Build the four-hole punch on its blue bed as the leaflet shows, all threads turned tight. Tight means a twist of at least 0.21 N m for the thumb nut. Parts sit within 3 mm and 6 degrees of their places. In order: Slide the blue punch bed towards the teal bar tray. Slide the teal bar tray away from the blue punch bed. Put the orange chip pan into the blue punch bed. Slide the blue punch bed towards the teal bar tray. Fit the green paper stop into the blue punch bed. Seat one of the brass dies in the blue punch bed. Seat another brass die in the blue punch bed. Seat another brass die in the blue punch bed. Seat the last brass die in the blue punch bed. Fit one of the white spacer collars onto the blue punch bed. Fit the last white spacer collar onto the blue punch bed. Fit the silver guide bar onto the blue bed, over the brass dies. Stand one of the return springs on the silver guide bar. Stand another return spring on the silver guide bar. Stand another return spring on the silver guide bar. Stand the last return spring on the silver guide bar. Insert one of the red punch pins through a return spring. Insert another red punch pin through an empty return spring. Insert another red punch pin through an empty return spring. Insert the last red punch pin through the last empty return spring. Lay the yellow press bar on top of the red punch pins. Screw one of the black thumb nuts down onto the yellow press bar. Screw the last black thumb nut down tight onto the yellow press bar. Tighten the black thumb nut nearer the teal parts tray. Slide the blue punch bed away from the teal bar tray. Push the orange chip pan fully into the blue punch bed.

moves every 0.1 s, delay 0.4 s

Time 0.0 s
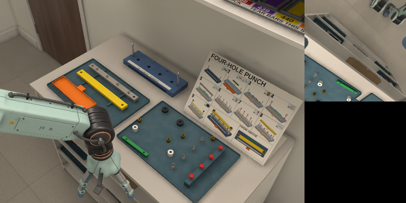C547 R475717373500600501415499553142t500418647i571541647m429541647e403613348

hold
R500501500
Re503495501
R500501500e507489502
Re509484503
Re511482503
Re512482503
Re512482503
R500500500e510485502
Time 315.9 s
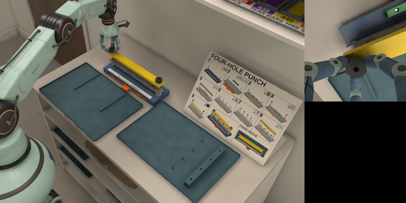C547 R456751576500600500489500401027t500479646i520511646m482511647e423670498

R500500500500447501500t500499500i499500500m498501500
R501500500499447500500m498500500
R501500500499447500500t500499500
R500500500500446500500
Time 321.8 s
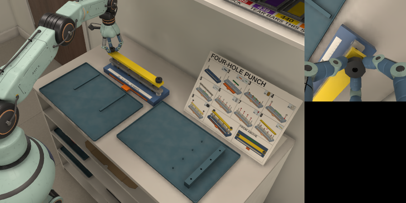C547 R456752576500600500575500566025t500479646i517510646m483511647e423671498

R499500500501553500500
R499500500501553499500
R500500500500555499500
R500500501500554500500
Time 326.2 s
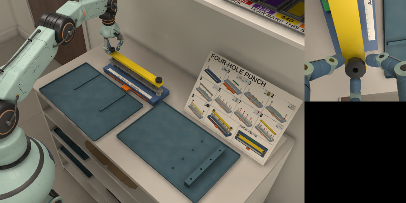C547 R456752576500600500405500469037t500473646i523513647m478513647e423670498

hold
hold
R500499500t500505500i496498500m505497499
hold
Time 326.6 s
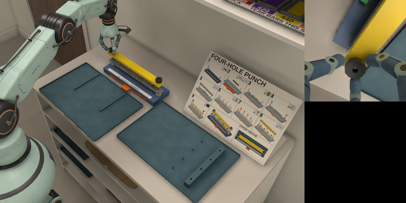C547 R456752576500600500438500422037t500473646i523513647m478513647e423670498

Rt500505500i495497500m505497500
Rt500505500i495497500m502499500
Rt500502499i497498499m503498499
Rt500506497i491495495m509495495
Rt500509495i488493493m513493493
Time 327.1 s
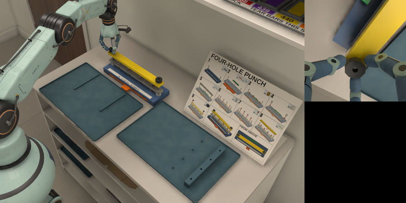C547 R456752576500600500439500421030t500477646i520512647m481511647e423670498

Rt500509496i489494494m512493494
R500499500500512500500t500508497
R500499500500534500500
R500499500501549500500m511493495
R500499500501553500500t500509496i488495494m511492494
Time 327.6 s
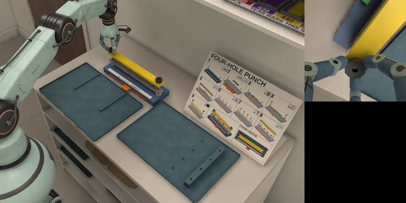C547 R456752576500600500438500421026t500479646i518510646m482510646e423670498

R500500500500553500500t500510496i486494493m513491493
R500500500500554500500t500511495i484493492m515490492
R500499500500554500500t500512495
R500499500500554500500i484493492
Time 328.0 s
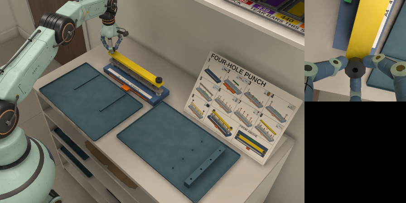C547 R456752576500600500410500456026t500479646i519510646m483511646e423670498

R500499500501553499500
R500499500501554499500
R500499500500554500500
R500499500500553500500
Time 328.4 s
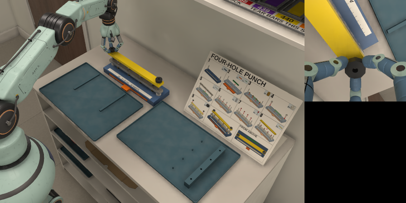C547 R456752576500600500411500545025t500480646i518510646m483511646e423671498

R500499500501553500500
R500499500501555500500
R500499500501555500500
R500499500500553500500
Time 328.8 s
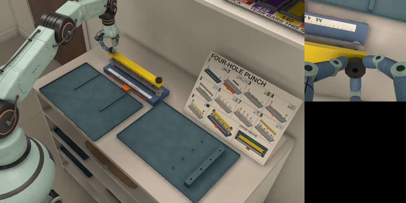C547 R456752576500600500463500593025t500480646i518510646m483511646e423670498

R501499500500553500500
R501499500501554500500t500511495i483494492m515489491
R500500500501554499500
R500499499500554500500
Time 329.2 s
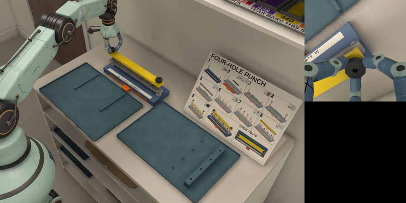C547 R456752576500600500542500591025t500480646i518510646m482511646e423670498

R500499499500553500500
R500499499501555499500
R500499499501553499500
R500499499500553500500
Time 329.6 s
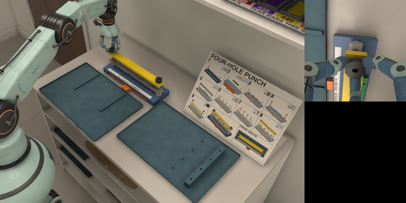C547 R456752576500600500595500530025t500480646i518510646m482510646e423670498

R500499499500554500500
R500499499501554500500
R500499499501554500500
R500499500500554500500
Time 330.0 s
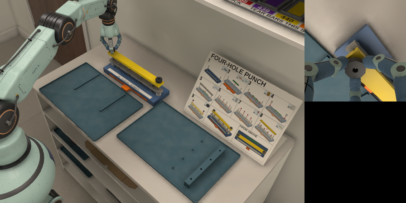C547 R456752576500600500587500451025t500480646i518510646m482510646e423670498

R499499500500541500500
R499499500500520500500
hold
hold
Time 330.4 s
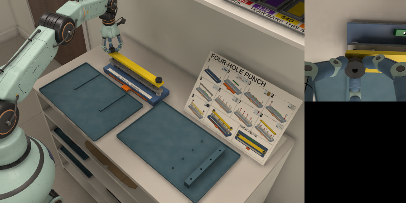C547 R456752576500600500523501403025t500479646i518510646m482510646e423670498

Rt500509497i488495495m513493494
R499499500500495500500t500503499i496498498m504497498
R499499500500476500500t500499500i501500500m499500500
R500500500499456500500t500497500i502501500m497502500
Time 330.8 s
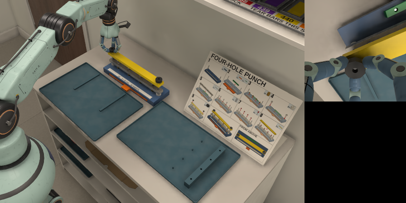C547 R456752576500600500486500401025t500480646i518510646m482510646e423670498

R500500500499448500500t500497500i503502500m497502500
R500500499500447500500
R500500499500447500500
R500500500500446500500t500499500m499501500
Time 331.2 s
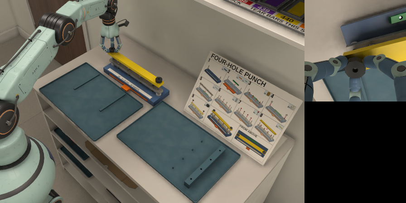C547 R456752576500600500521500402029t500477646i519511646m480511647e423671498

R500500500500447500500t500498500i501500500
R500500500499446500500i501500500
R500500500499447500500
R500500500499447501500
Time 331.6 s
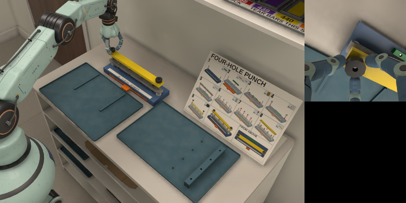C547 R456752576500600500585500448034t500475646i522513646m478512647e423670498

R501500500500446501500
R501500500500447500500
R500499500500447500500
R499500500499446500500
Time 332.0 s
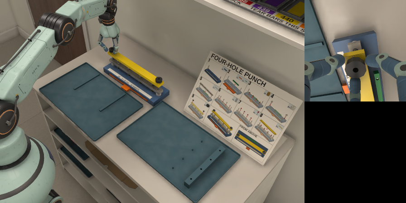C547 R456752576500600500596500528036t500474646i522513646m477513647e423670498

R500501500499447500500
R500500500499448500500
R500500500500446500500
R500500500500447500500
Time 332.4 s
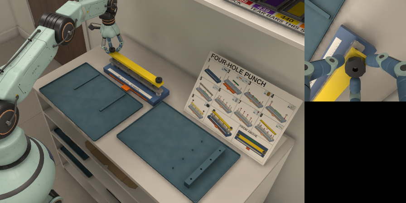C547 R456752576500600500545500589036t500474646i522513646m477513647e423670498

R500500500499446500500
R500500500499446500500
R500500500499447500500
R500499500500447500500
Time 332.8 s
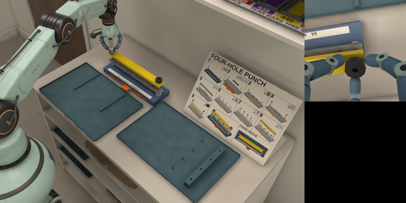C547 R456752576500600500476500597036t500474646i522513646m477513647e423670498

R500500500500447501500
R500500500499447500500
R500501500499446500500
R500500500500447500500
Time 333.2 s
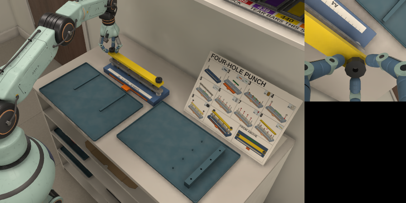C547 R456752576500600500412500548036t500474646i522513646m477513647e423670498

R500500500500446500500
R500499500500449500500
R500500500500469500500
R500500500500489500500
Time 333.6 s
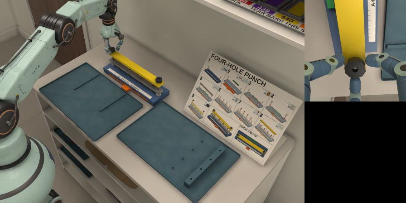C547 R456752576500600500408500460036t500474646i522513646m477513647e423670498

hold
hold
Rt500505500i496498500m504498500
hold
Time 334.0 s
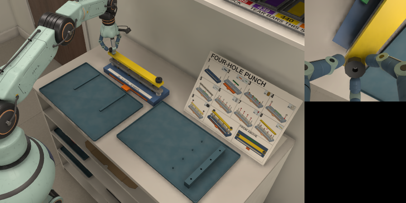C547 R456752576500600500438500422036t500474646i522513646m477513647e423670498

Rt500505500i496498500m504498500
Rt500499500i496497500m504498500
Rt500499500i500499500m504497500
Rt500506498i494497497m505497497
Rt500511496i488494494m511494494
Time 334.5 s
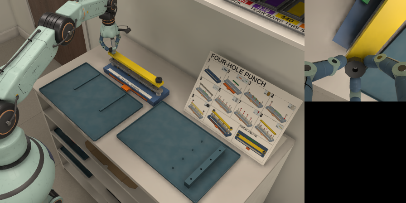C547 R456752576500600500438500422028t500477647i519511647m481511647e423670498

Rt500511496i488493494m511494494
R500500500500512500500
R500500500500534500500
R500500500500549500500i488494495
R500500500500553500500i487494494m511492494
R500500500500554500500t500511495i485493493m513491493
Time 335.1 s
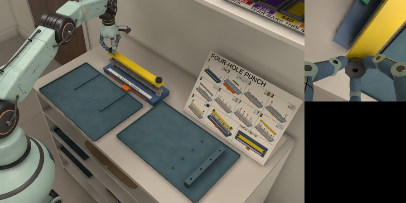C547 R456752576500600500432500427026t500479646i519510646m483511646e423670498

R500500500501554500500t500512495i484493492m514490492
R500500500501554500500i483492492m515490492
R500499500500554500500
R500499500500554500500
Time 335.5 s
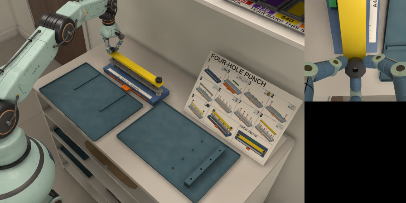C547 R456752576500600500400500496025t500479646i518510646m483511646e423671498

R500500500500553500500
R500500500501554500500
R500499500501554500500
R500500500500554500500
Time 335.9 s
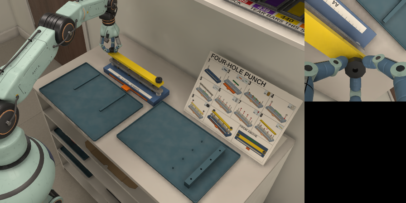C547 R456752576500600500422500562025t500479646i518510646m483510646e423670498

R500500500500554500500
R500500500500554500500
R500500500500554500500i483493492
R500500500501554499500
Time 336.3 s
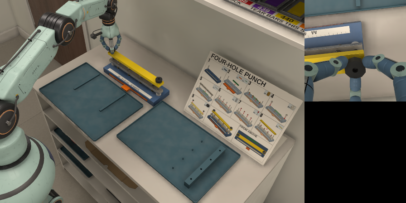C547 R456752576500600500503500600025t500479646i518510646m483510646e423670498

R500500500501554499500
R500499500500554500500
R501499500500554500500
R500500500501554500500
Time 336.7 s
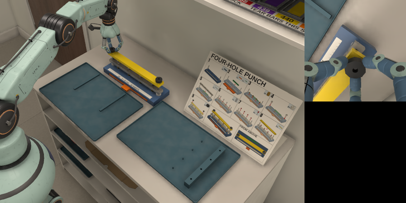C547 R456752576500600500575500566025t500479646i518510646m482510646e423670498

R500500499501554499500
R500500499500555500500
R500500500500555500500
R500500500500553499500
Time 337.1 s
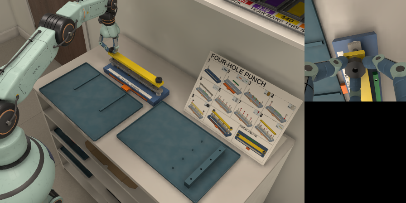C547 R456752576500600500600500500025t500479646i517510646m482510646e423671498

R500500499500553499500
R500500499501553500500
R500500500501553500500
R500499500500542500500
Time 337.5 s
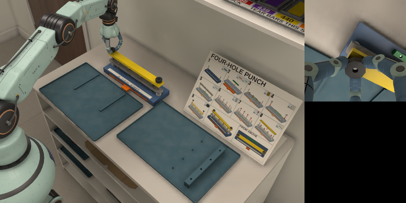C547 R456752576500600500567500426025t500479646i518510646m482510646e423671498

R500499500500520500500t500513495i483494492m516491492
Rt500511495i485495493m514492493
Rt500508497i488497495m511494495
Ri488496495
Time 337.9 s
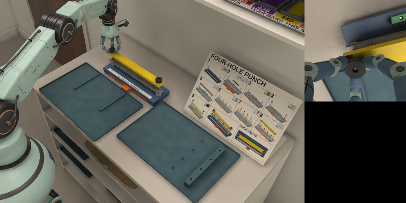C547 R456752576500600500489500401025t500479646i518510646m482510646e423671498

Rt500508496
Rt500506497i491497496m509495496
R500500499500499500500t500502499i497499499m503498499
R500500499500495500500t500499500i501501500m499501500
R500500500500476500500t500497500i503502500m497502500
R500500500499456500500t500496500i504502500m497503500
R499500500499448500500
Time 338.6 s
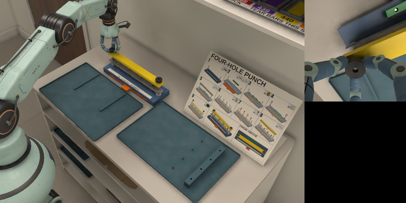C547 R456752576500600500485500401026t500479646i518511646m482511647e423670498

R500500500500447500500m498501500
R500500500500447500500
R500500500500447500500
R500500500499446500500
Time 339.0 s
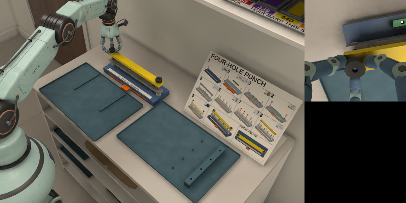C547 R456752576500600500531500405034t500475646i521513646m479513647e423671498

R500500500499447500500i501500500
R500500500500446501500
R500500500500447501500
R500500500499446500500
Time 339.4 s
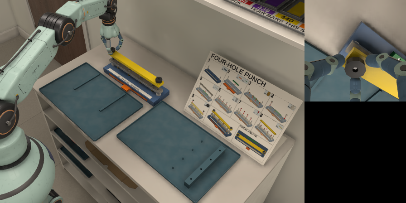C547 R456752576500600500590500457036t500474647i522513647m477513647e423670498

R500500500499446500500
R500500500500446500500
R500500500500447500500
R500500500499446500500
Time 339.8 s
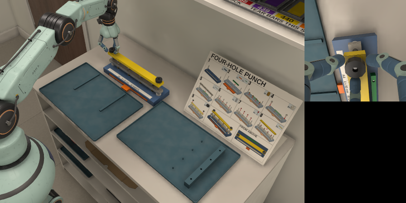C547 R456752576500600500593500537037t500474647i523513647m477513647e423670498

R500500500499447500500
R500500500499447500500
R500500500500447500500
R500500500500447501500
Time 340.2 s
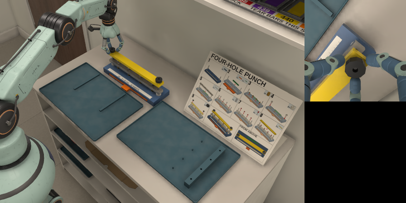C547 R456752576500600500545500589037t500474647i523513647m477513647e423670498

R500499500499446500500
R500500500499447500500
R500500500500446500500
R500500500500447500500
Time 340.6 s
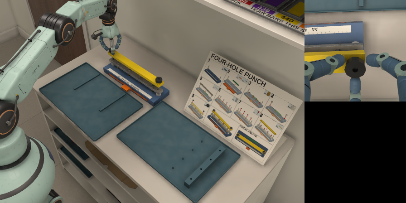C547 R456752576500600500466500594037t500474647i523513647m477513647e423670498

R500500500499447500500
R500501500499446500500
R500500500500447500500
R500499500500447500500
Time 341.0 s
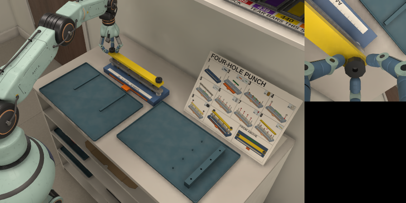C547 R456752576500600500408500539037t500474647i523513647m477513647e423670498

R500500500500451500500
R500501500500470500500
R500500500500490500500
hold
